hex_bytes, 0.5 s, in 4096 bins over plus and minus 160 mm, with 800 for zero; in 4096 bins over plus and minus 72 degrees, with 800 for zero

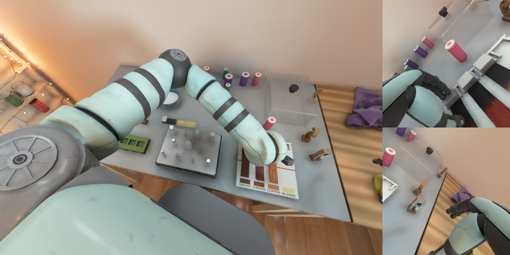R 433 388 70, 0 100 0, 47 0 88, 81, tips 13 -10 103, 18 89 104, 3 90 105. L 183 499 225, 0 100 0, -22 0 -98, 39, tips 13 -14 104, 17 -65 105, 3 -65 105. Base. Head 28 52. Camera 1345, -6 85 52, 100 7 0

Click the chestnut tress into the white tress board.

8027F57FB8008008000008008008008008008008008008007FA7FD8B380080080084680080080080D80580B800800800800800800800800
